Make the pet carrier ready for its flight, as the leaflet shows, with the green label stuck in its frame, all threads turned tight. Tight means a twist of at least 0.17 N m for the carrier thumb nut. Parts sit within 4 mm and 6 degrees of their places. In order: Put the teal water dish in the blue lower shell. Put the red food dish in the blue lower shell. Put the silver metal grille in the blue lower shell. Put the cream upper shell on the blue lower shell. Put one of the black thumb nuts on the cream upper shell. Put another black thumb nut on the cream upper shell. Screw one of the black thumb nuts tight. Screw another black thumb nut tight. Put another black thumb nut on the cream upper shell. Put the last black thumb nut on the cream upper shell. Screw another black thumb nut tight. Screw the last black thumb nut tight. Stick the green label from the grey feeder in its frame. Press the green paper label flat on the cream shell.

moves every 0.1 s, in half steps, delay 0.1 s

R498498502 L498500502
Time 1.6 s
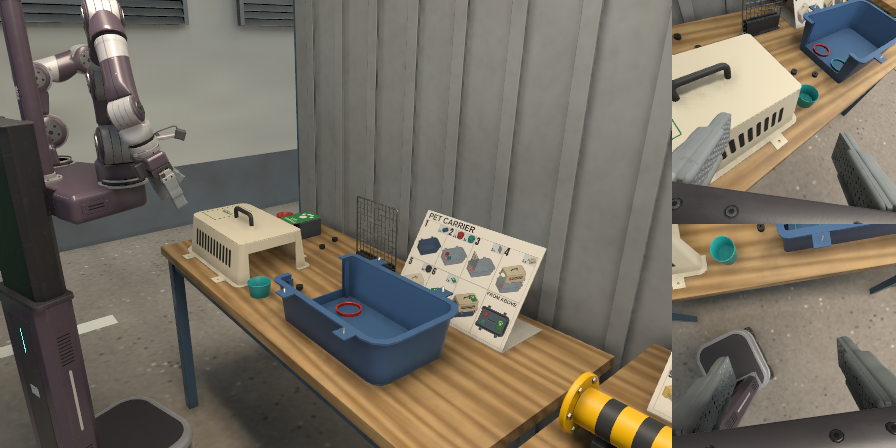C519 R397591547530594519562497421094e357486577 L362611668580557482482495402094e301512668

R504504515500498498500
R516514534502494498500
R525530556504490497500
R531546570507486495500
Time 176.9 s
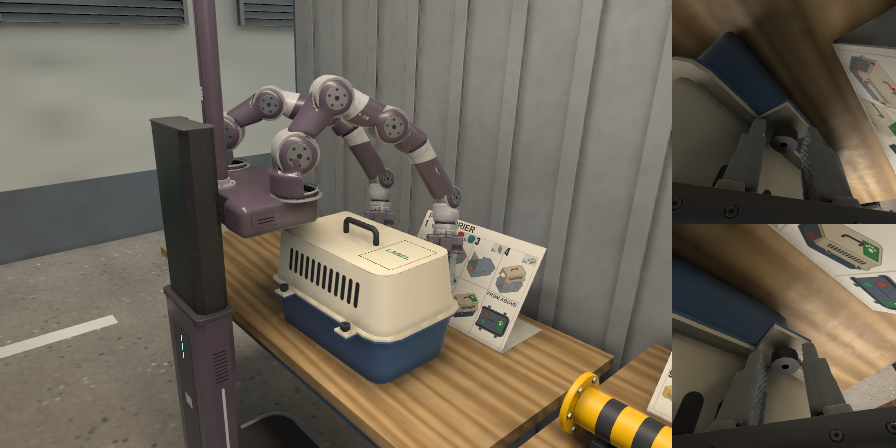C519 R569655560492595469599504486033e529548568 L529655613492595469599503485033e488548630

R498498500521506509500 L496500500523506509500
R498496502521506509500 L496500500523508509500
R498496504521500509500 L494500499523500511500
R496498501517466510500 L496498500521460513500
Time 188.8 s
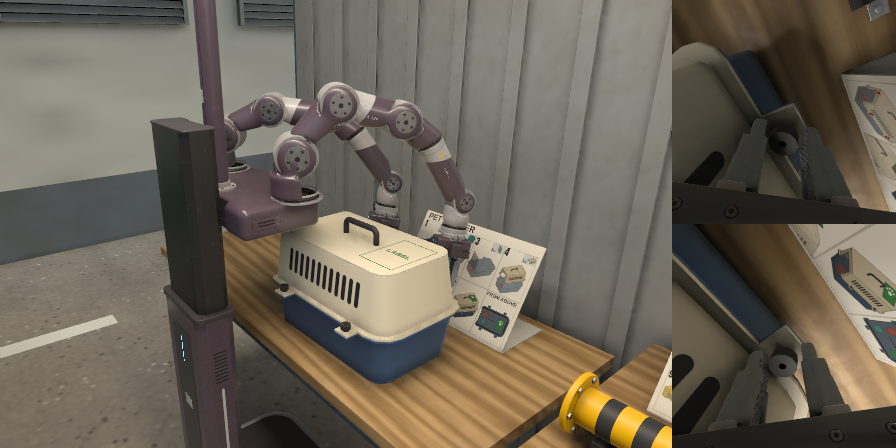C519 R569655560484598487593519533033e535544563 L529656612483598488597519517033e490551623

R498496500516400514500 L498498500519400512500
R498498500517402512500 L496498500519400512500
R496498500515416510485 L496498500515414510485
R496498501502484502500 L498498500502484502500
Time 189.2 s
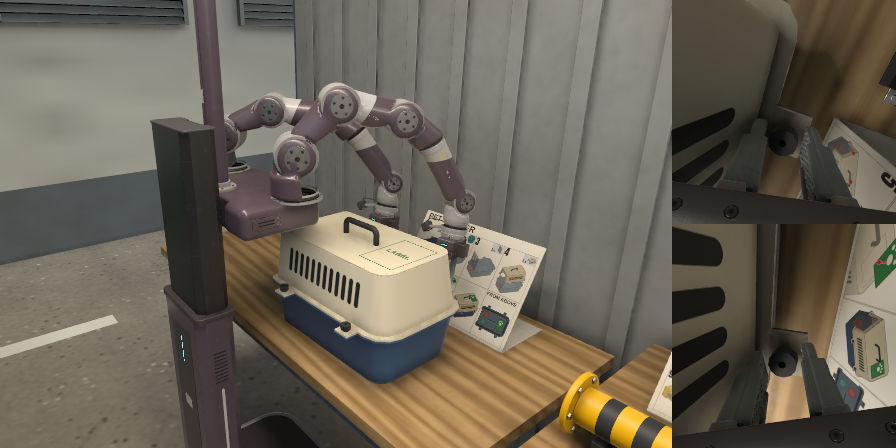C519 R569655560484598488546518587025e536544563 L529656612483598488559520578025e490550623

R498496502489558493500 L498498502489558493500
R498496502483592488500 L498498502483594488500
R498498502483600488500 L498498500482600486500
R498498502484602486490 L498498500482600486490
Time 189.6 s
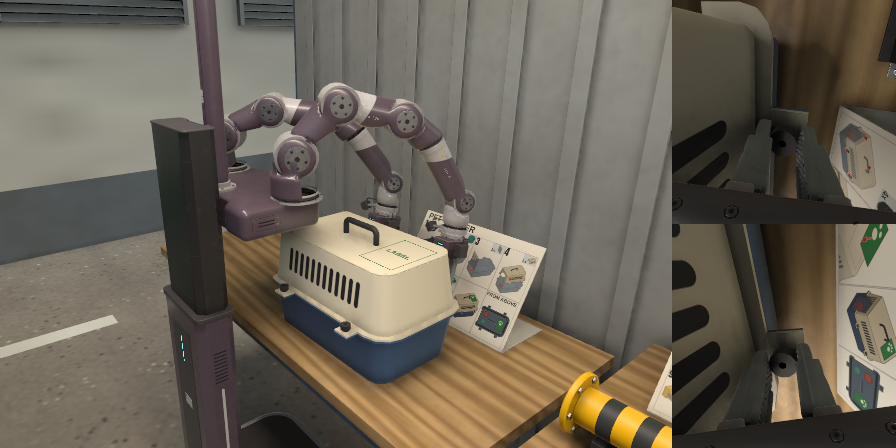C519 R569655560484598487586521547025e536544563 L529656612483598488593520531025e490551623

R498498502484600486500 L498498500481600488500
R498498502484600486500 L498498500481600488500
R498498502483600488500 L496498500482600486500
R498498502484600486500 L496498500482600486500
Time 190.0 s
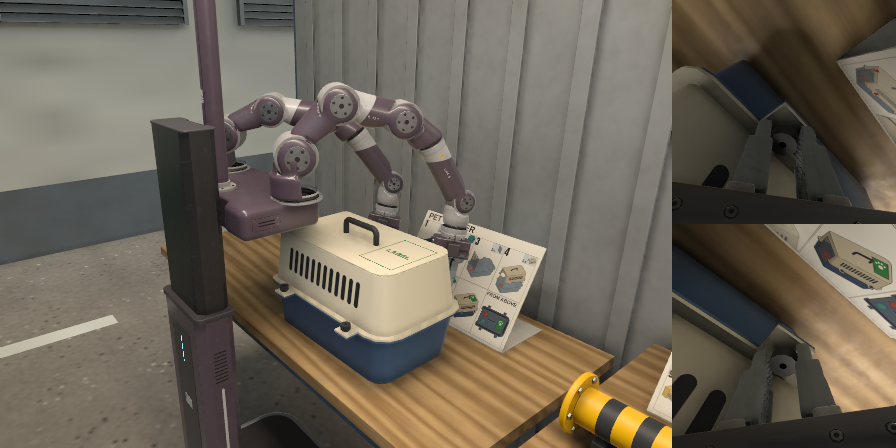C519 R569655560483598487595513473024e536545563 L529656612484598488590510458024e489551623

R498498502484602486500 L496498501481600488500
R498498502484600486500 L496498501483598488500
R498498500485594488500 L496500501483592488500
R498498500489558491500 L496498501489560491500
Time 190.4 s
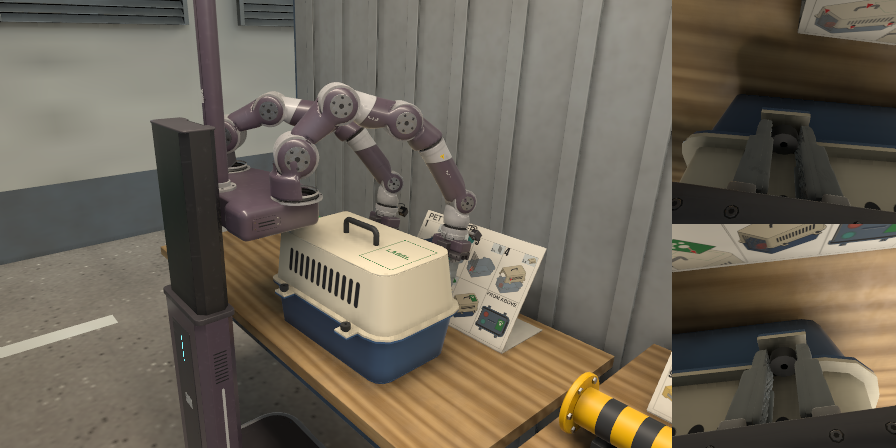C519 R569655560482598488552499414024e536545562 L529656612483598488538496408024e489551623

R498498500495520495500 L496498501495520495500
hold
R498496500498500498504
hold
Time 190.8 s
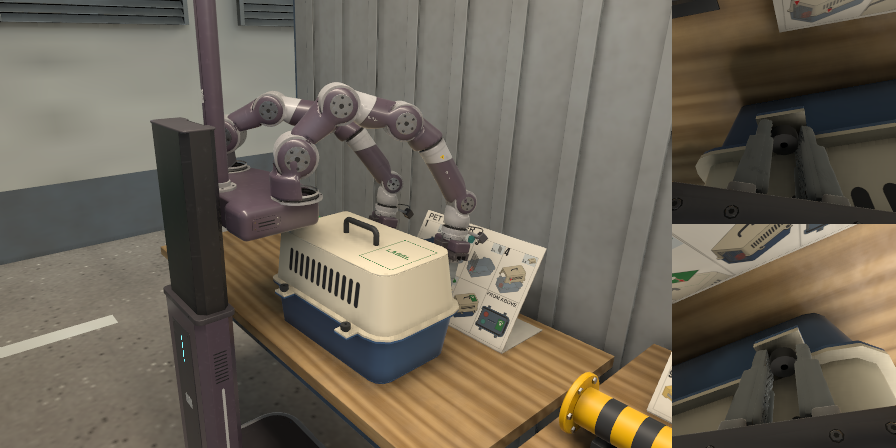C519 R569655560483598488544497410024e535545562 L529656612484598488529493405024e489551623

R498496500500492500510 L496498501500492500510
R498496500505458505500 L496498501505458505509
R496498501511420509500 L496498501513420510500
R496498501515404510500 L498498500517404512500
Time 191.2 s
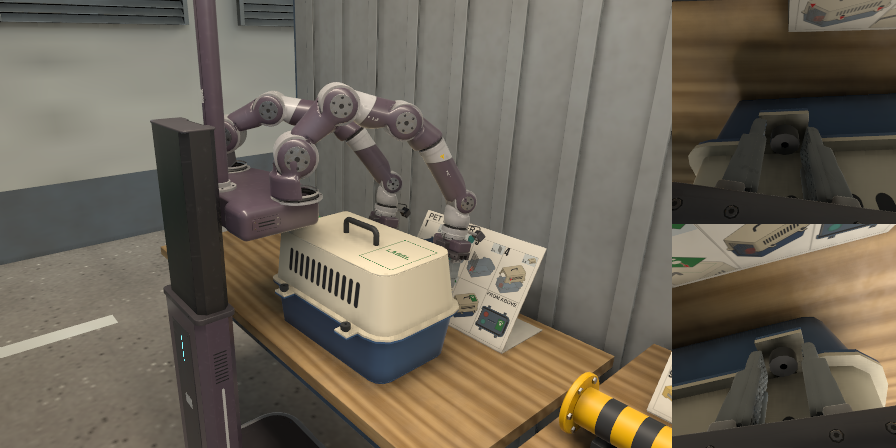C519 R569655560483598487570502428034e536545563 L529656612484598488557499418033e489551623

R496498500517402512500 L498498500517402512500
R498498500516400514500 L498498500517400512500
R498498500517402512500 L498498500517402512500
R498498500517400512500 L498498500518400514500
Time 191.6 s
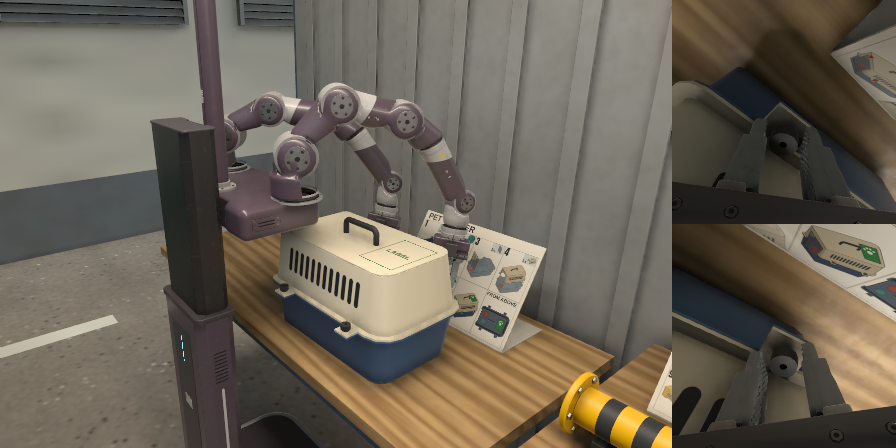C519 R569655560484598487599516495034e536544563 L529656612484598488597513479033e489551623

R496498500517400512500 L496498500518400514500
R496498501517400512500 L496498500517400512500
R496498501516400514500 L498498502517400512500
R498498502516398514500 L498498502519400512500
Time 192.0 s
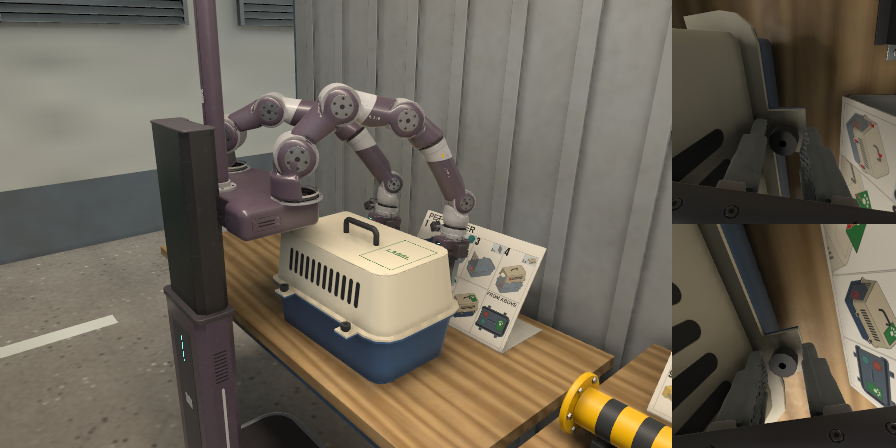C519 R569655560484598487573520565034e537543563 L529656612483598487582521553033e490551623

R498498500515414510484 L498498500517414510485
R498496500502486500500 L496498500502484502500
R498496500489558493500 L496498500489560493500
R498498500483592488500 L498498502483594488500
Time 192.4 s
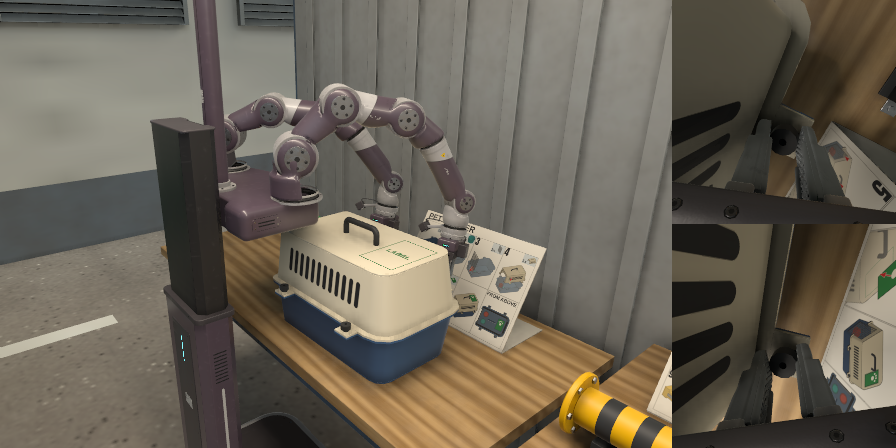C519 R569655560484598487562520576025e537543563 L529656612483598488573521565025e490551623

R498498500483600488500 L498498502481600488500
R498498500483600488490 L498498502481600488500
R498498500481600488500 L498498502481600488490
R498498500482600486500 L498498502482600486500
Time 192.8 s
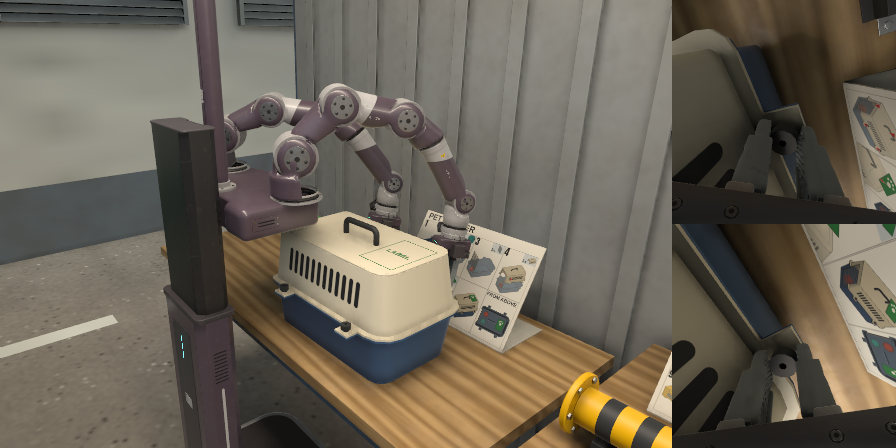C519 R569655560483598487598518510025e537544563 L529656612483598487598516494025e490551623

R498498500484600486500 L498498500484600486500
R498498500484602486500 L498498500484600486500
R498498500483600488500 L498498500481598488500
R498500502483600488500 L498498500481600488500
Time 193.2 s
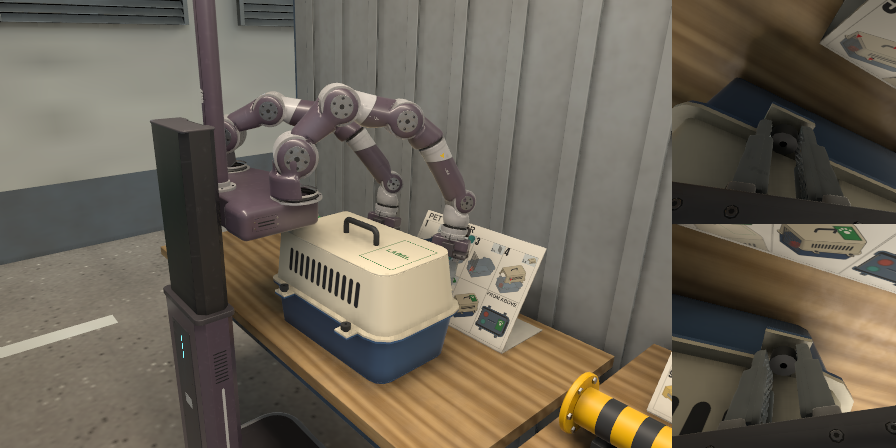C519 R569655560483598487579505439024e536544563 L529656612484598488568502427024e489551623

R498500502485586488510 L498500502485586488510
R498500500497516496509 L498498500497516496509
R496498500509442505500e496504500 L496498500507442505500
R496496501515408512500 L496498501515408510500
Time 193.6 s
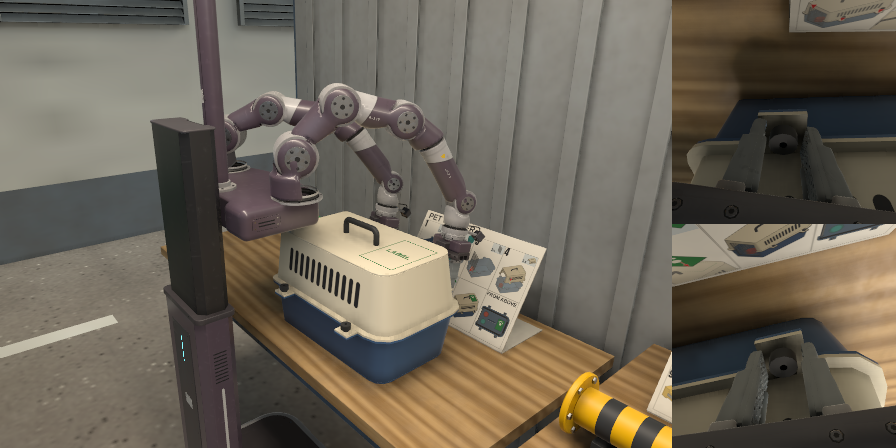C519 R569655560483598487569502428033e536545563 L529656612484598488557499418033e489551623

R496496501517400512500 L496498501519400512500
R498498500517400512500 L498496500519400512500
R498498500517400512500 L498498500517400512500
R498498500517400512500 L498498500517400512500
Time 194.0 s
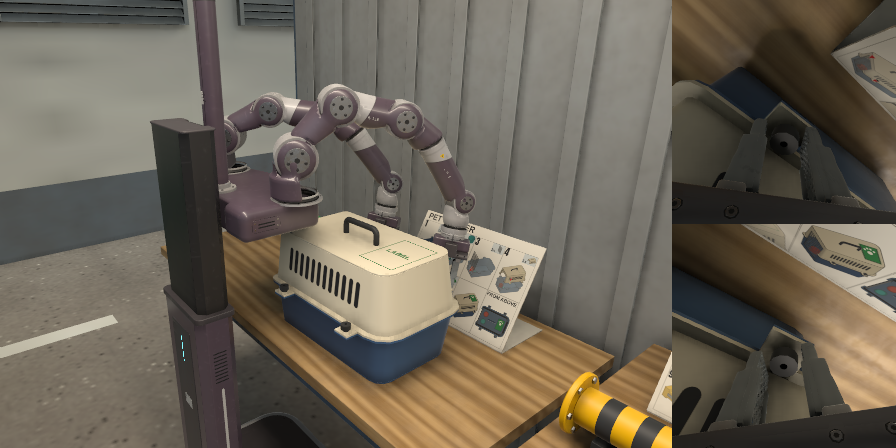C519 R569655560484598487599516495033e536544563 L529656612484598488597513479033e489551623

R498498500517398512500 L498500502516400514500
R496498500516400514500 L496498500518400514500
R496496501516400514500 L496498500519400512500
R496498501517400512500 L496498500519400512500
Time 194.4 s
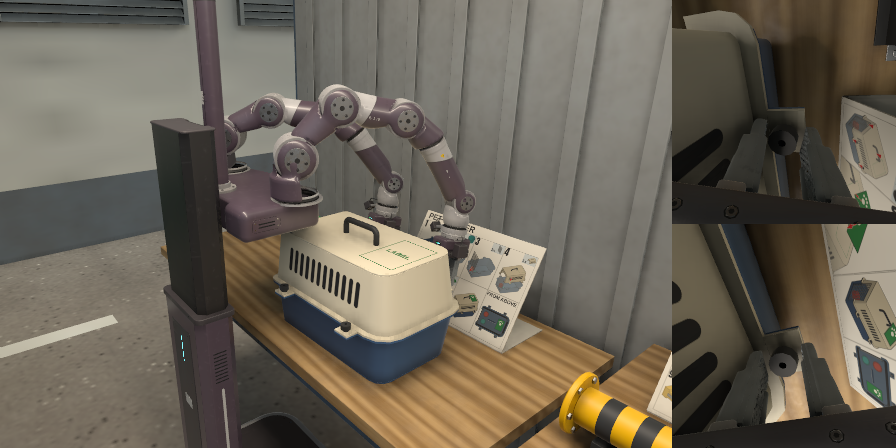C519 R569655560484598487573521565033e537544563 L529656612483598488583521552033e489551623

R498498500515414510485 L498498502515414512485
R498498500502484502500 L498498502502484502500
R498498502489558493500 L498498502489558493500
R498498502483594488500 L498498502483594488500
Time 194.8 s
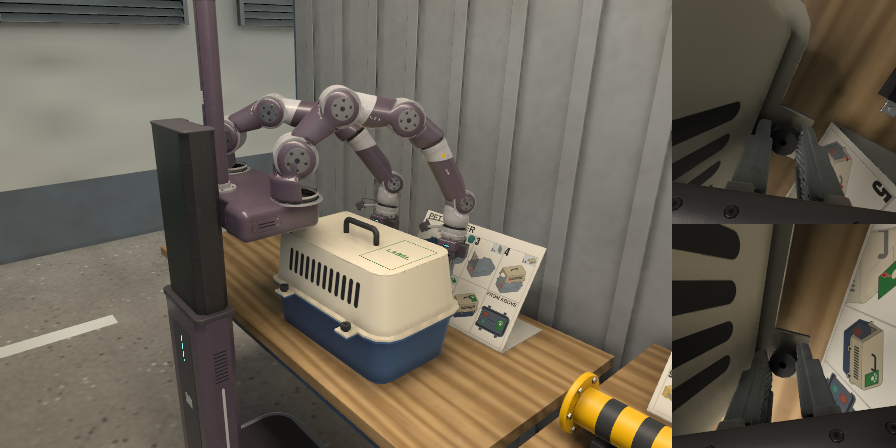C519 R569655560484598487562520576025e537543563 L529656612483598488573521565025e490551623

R498498500483600488500 L498498502482600486500
R498498500483600488490 L498498500482600486490
R498498500484600486500 L498498500481600488500
R498498500484600486500 L498498502484600486500
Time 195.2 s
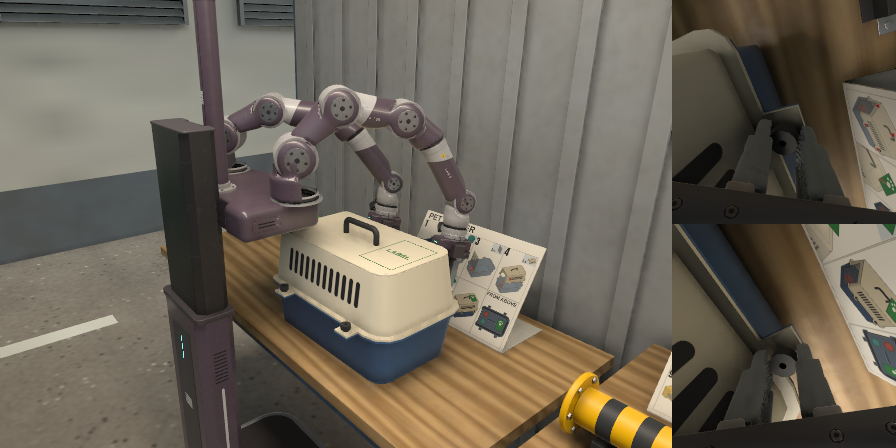C519 R569655560484598487598518510025e537544563 L529656612483598488598516493025e489551623

R498498500484598486500 L498500502484598486500
R498498502483600488500 L498498500482598486500
R498500502483600488500 L498498500481598488500
R498500502482600486500 L496498500481600488500
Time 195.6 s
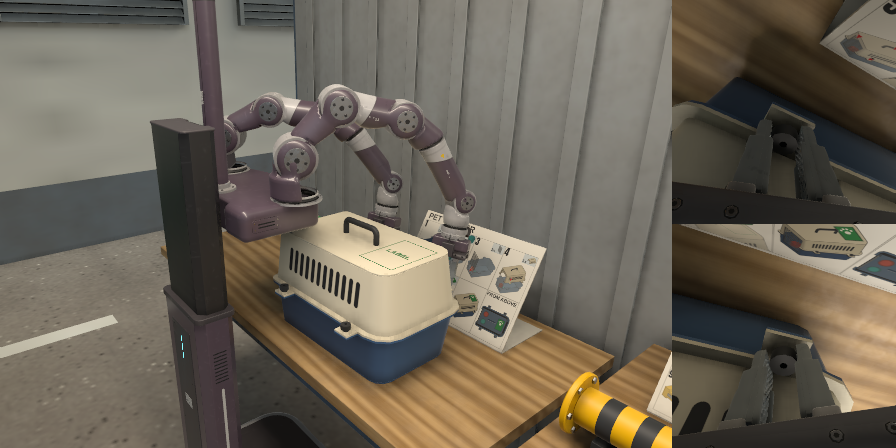C519 R569655560483598487579506438024e536544563 L529656612484598487569502427024e489551623

R498498500485586488510 L498500502485586488510
R498498500496518498509 L498500502497518496509
R496498501509440507500 L496498500509442505500
R496498501515406512500 L496496500515406510500
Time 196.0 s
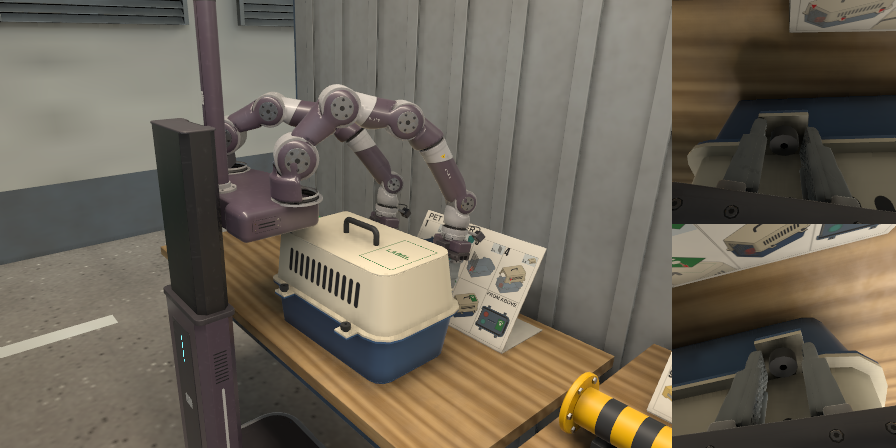C519 R569655560483598487569502428033e536544563 L529657612484598488557499418033e489551623

R496496500517400512500 L498498500517400512500
R496498500517400512500 L498498500517402512500
R498498500517402512500 L496498500519402512500
R498498500517400512500 L498498500518400514500
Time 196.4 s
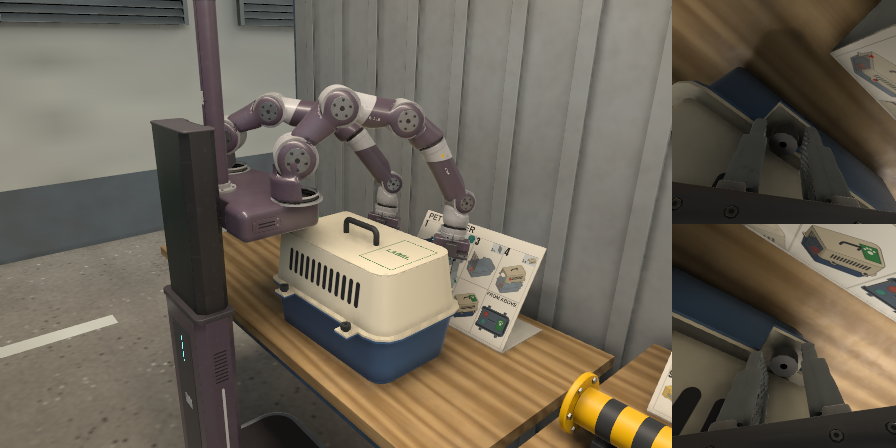C519 R569655560484598487599516495033e537544563 L529656612484598488597513479033e489551623

R498498500517400512500 L498498502516400514500
R498498502516400514500 L496498501517400512500
R496498501516400514500 L496498501519400512500
R496496500517402512500 L498498500519402512500
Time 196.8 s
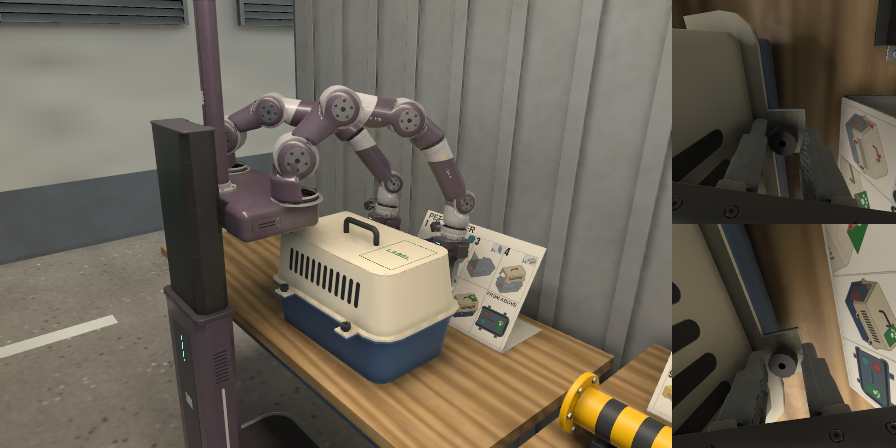C519 R569655560484598487572521566033e537543563 L529656612483598488582521553033e489551623

R498496500515416510485 L496500500515416512485
R498498500502484502500 L496498500502484502500
R498498502489558493500 L498498502489558493500
R496498501483592488500 L498498502483592488500
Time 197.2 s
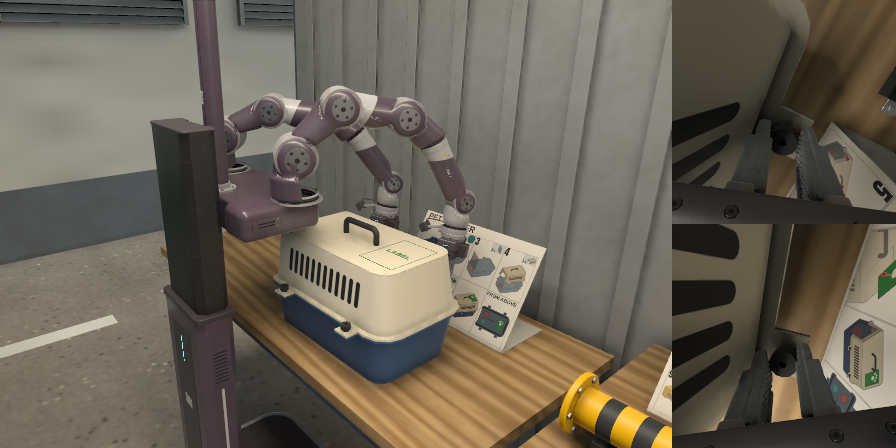C519 R569655560484598487562520576025e537543563 L529656612483598488573521565025e490551623

R496498501484600486500 L498498502482600486500
R496498500483600488500 L498498502482600486490
R496498500483600488490 L498498502484600486500
R498500500483600488500 L498498502484598486500
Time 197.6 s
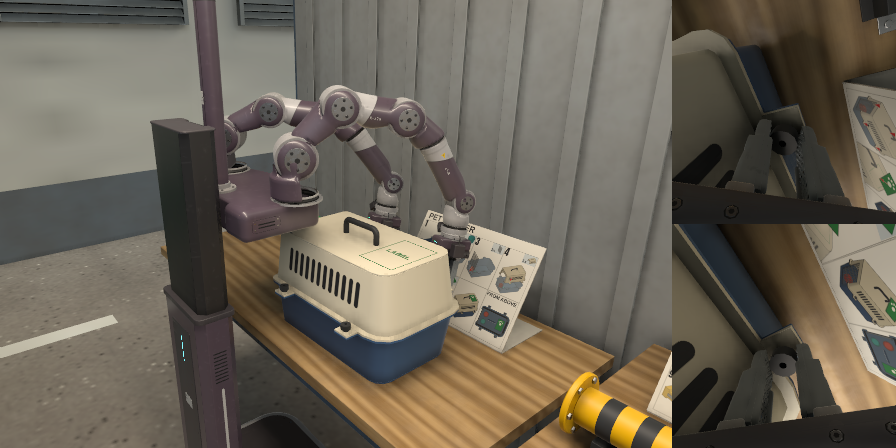C519 R569655560484598487598518510025e537543563 L529656612483598488599516494025e489551623

R498500500484600486500 L498498500484600486500
R498500500484600486500 L498498500483600488500
R498500502484598486500 L498498500481598488500
R498500502484598486500 L496498500481598488500
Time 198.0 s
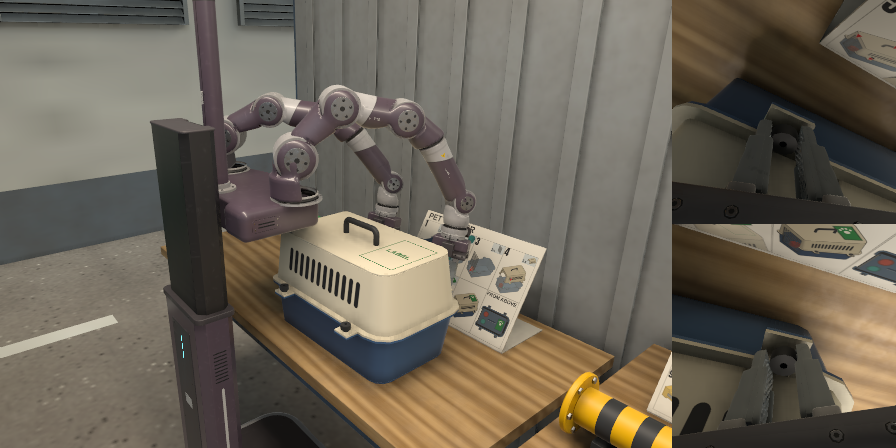C519 R569655560483598487579505439024e537544563 L529656612483598488568502427024e489552623

R498498500483594488500 L496498501484592486500
R498498500489558493500 L498498500489558491500
R498498500495520495500 L498498500494520497500
hold
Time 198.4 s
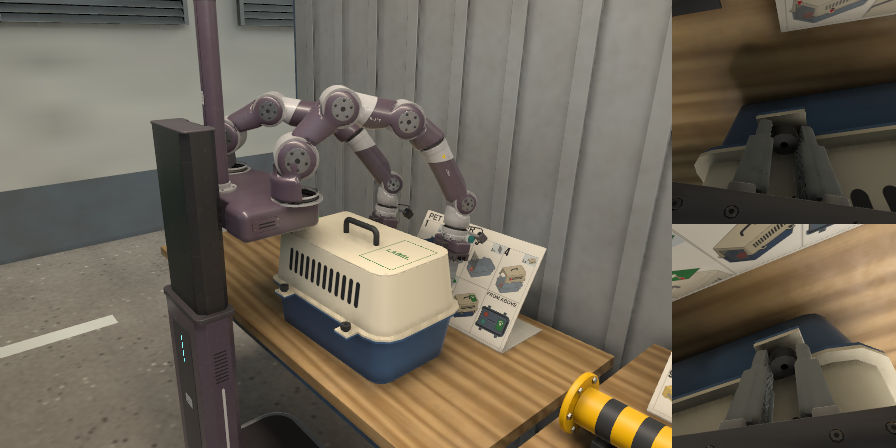C519 R569655560483598488544496410024e537544563 L529656612483598489530494405024e489552623

R498498500498500498504
hold
R498498500500492500510 L498498500498492500510
R498498500505458505500 L498498502505458505509
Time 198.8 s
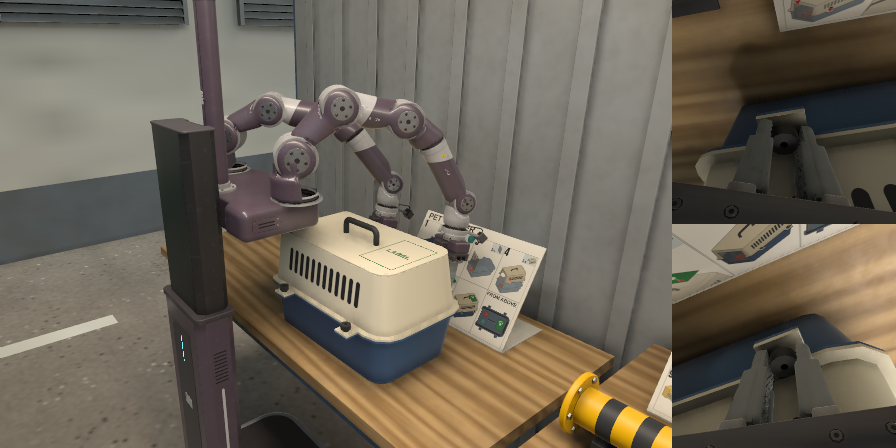C519 R569655560483598488546497411034e537544563 L529656612484598488532494405031e489552623

R498496502511420509500 L496498501513422510500
R496496501515402512500 L496498500517404512500
R496498500517402512500 L498498500517400512500
R498498500517402512500 L496498500517402512500
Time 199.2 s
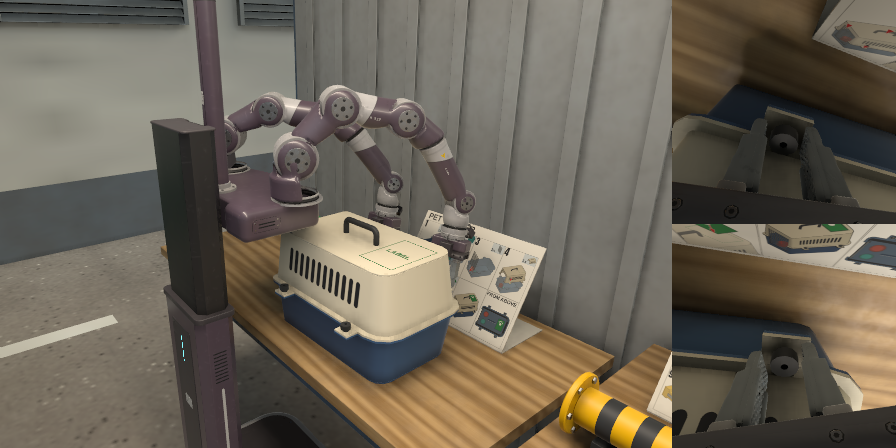C519 R569655560484598487591510459034e537544563 L529656612484598488583507445033e489552623

R498498500517400512500 L496498500519402512500
R496498500517402512500 L496498500519402512500
R496498500517402512500 L496500501517402512500
R498496502516400514500 L498498502517400512500
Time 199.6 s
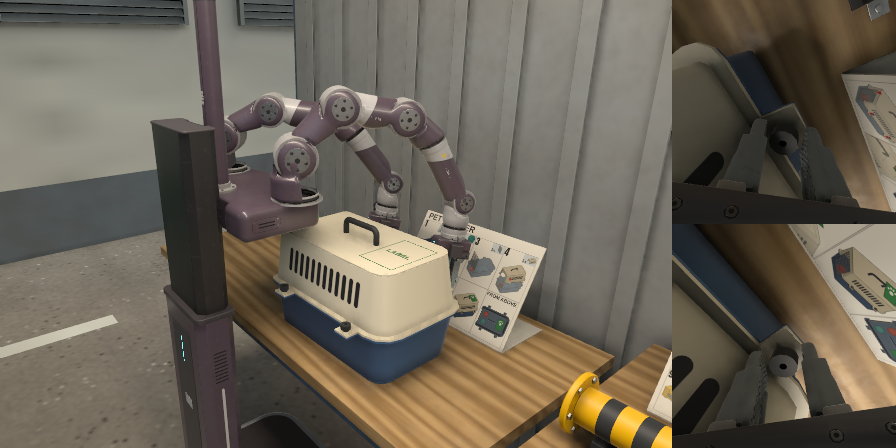C519 R569655560484598487592519533034e537543563 L529657612483598488597519517033e489551623

R498496502516400514500 L498498500519400512500
R498498500517400512500 L498498500519400512500
R498498500515414510484 L496498500515414512485
R496498500502482502500 L496498501502482502500
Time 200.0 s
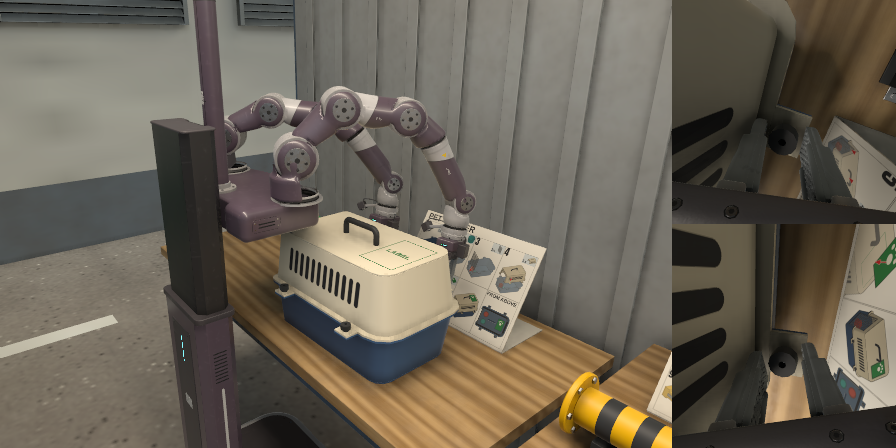C519 R569655560484598488546518587025e538543563 L529656612483598488559520578026e490551623

R496498501489558493500 L496498501489558493500
R496498501483594488500 L496498501483594488500
R496498501483600488500 L498498502481600488500
R496498501483600488490 L498500502481600488490
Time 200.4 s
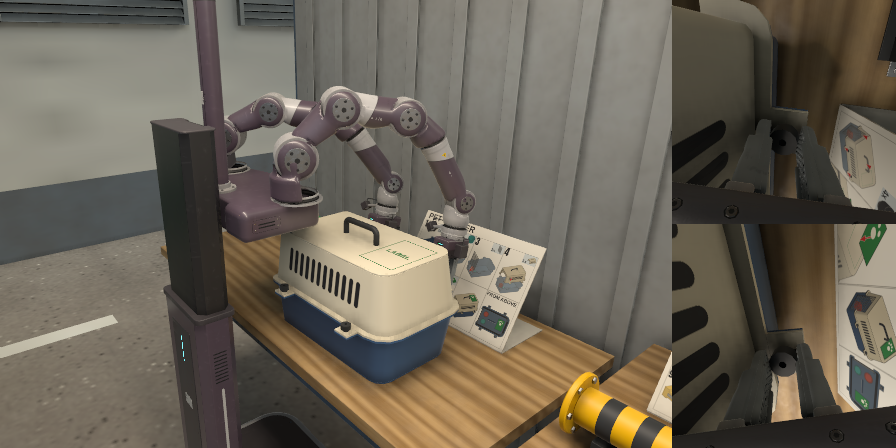C519 R569655560484598487587520546025e538543563 L529656612483598488593520531025e489551623

R496500500483598488500 L498500502481598488500
R496500500483600488500 L498500500482600486500
R496500501484602486500 L498498500484600486500
R498500502484600486500 L498498500484600486500
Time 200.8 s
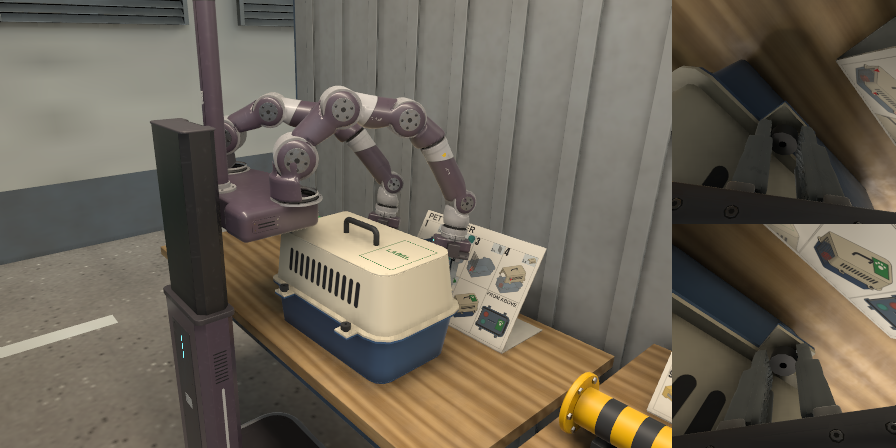C519 R569655560484598487595512472024e537543563 L529657612483598488590510458024e489552623

R498498500483600488500 L498498500482600486500
R498498500483598488500 L498498500481598488500
R498498500485586488510 L498498502485586488510
R498498500497516496509 L498500502497516496509
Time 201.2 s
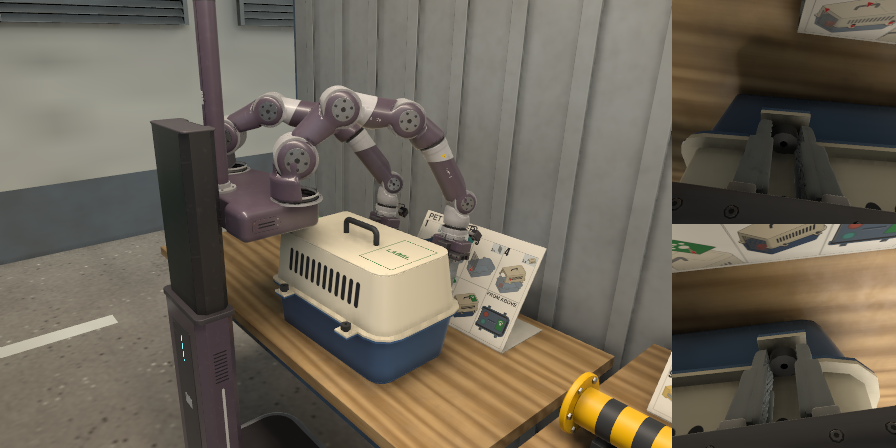C519 R569655560483598487554499416034e537544563 L529657612483598488541496409025e489552623

R496498501509442505500 L498498500509442505500
R496498501515408512500 L496498500515408510500
R498498500515400512500 L496498500517400512500
R498498500517400512500 L498498502517400512500
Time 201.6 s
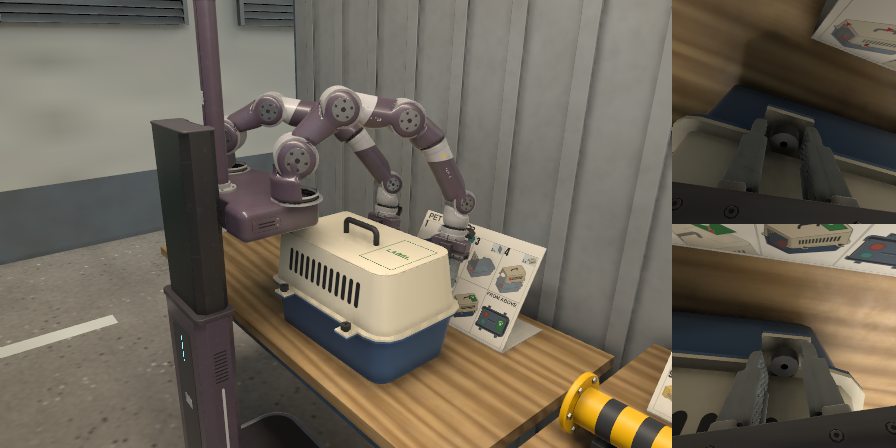C519 R569656560484598487591509459033e537543563 L529657612484598488583507445033e489551623

R498496500516400514500 L498498502517400512500
R496498500516398514500 L498498500519400512500
R496498501517400512500 L496498500518400514500
R498498502517402512500 L496498500516402514500
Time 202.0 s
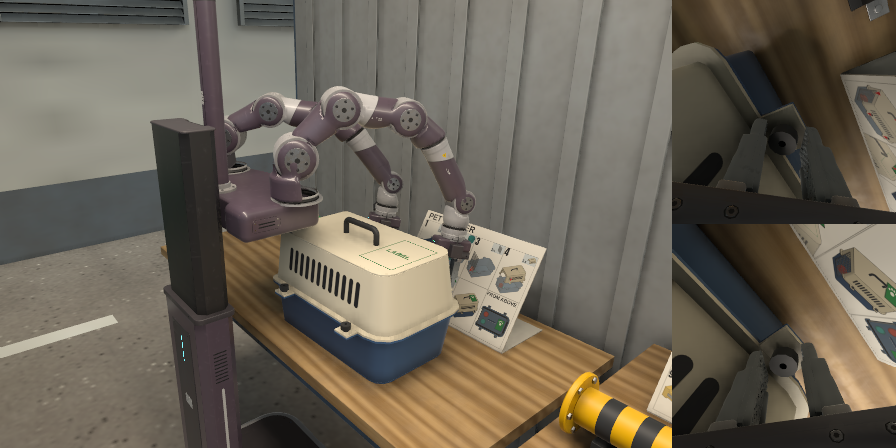C519 R569656560484598487592520533033e538543563 L529657612483598488597519518033e489551623

R498496500517402512500 L496498501517402512500
R498498500517400512500 L496498501519400512500
R498498500515414510485 L498498500515414510485
R496498500502484502500 L498500500502486502500
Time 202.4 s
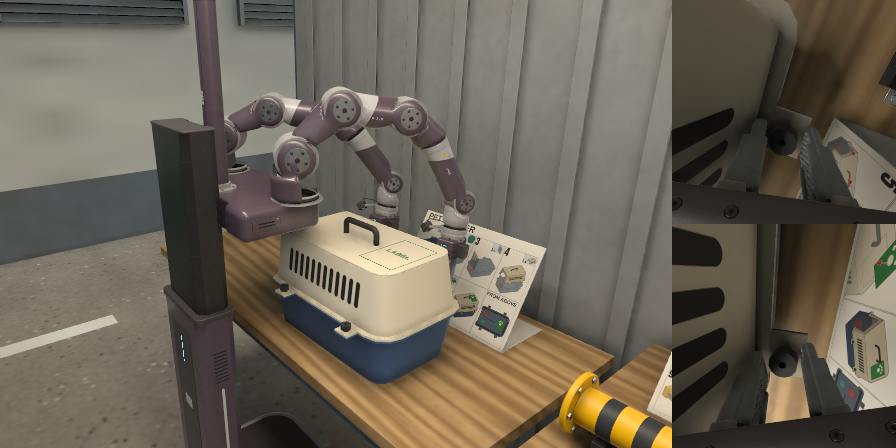C519 R569656560484598488546518587033e538542563 L529656612483598488559520578025e489551623

R496498500489558493500 L498500500489558493500
R496498501483594488500 L498500500483592488500
R496498501483602488500 L498500500481602488500
R496498501483600488500 L498500500481600488490
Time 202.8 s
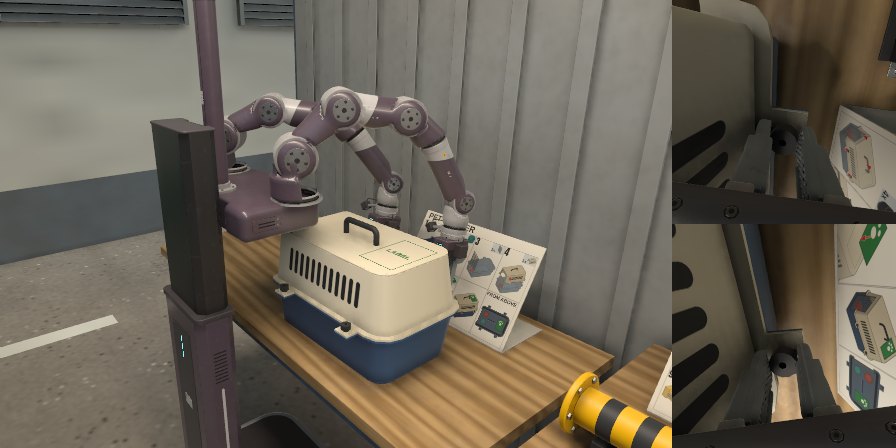C519 R569655560484598487586520547025e538543563 L529657612483598488593520532025e489552623

R496498501483602488490 L498500500482600486500
R498498502483600488500 L498498500482600486500
R498498502483598488500 L498498500482600486500
R498498502484598486500 L498498500482600486500
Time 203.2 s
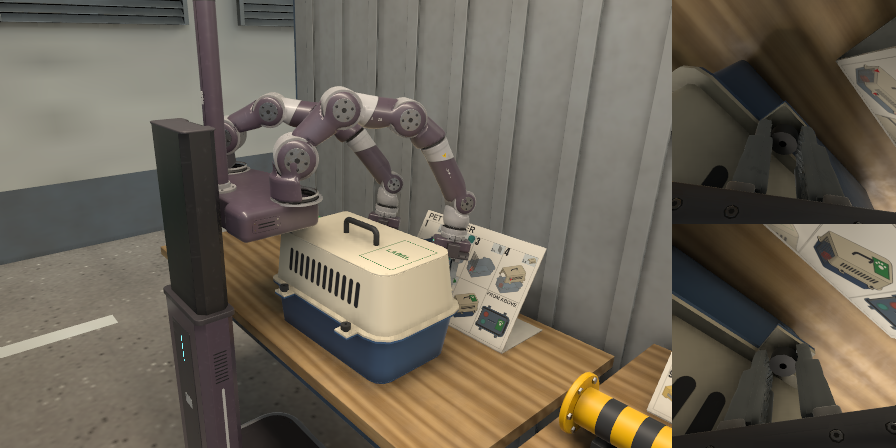C519 R569655560483598487595513472024e538543563 L529657612483598488590510457024e489552623

R498498502484600486500 L498500502482598486500
R498498500484600486500 L498498502482598486500
R498498500485586488510 L498498500485586488510
R498498500497518496509 L498498500496518498509
